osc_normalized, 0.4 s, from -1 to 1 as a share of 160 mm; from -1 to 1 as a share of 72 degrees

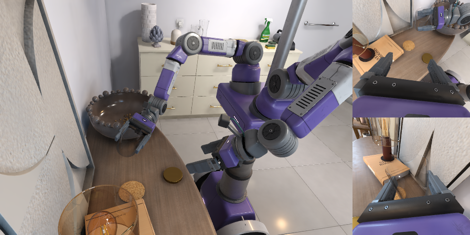R 619 190 182, 56 79 -23, 81 -47 35, 78. L 410 388 279, 63 -44 -64, -63 -77 -9, 94. Camera 587 826 725, -18 -81 -56, -98 17 7

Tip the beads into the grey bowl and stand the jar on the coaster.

[-0.051, 0.326, -0.313, 0.169, 0.183, -0.001, -0.45, 0.000, 0.000, 0.000, 0.000, 0.000, 0.000, -1.00]
